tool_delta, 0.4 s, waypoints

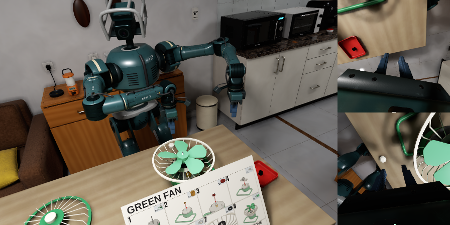R -38 602 846, 1 100 -1, 20 -1 -98, 43. L 258 563 885, 0 100 0, 6 0 100, 28. Base. Camera 759, -4 52 85, 100 9 0

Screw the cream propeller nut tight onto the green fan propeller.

R498449571501500465495 L500500500 B500500500
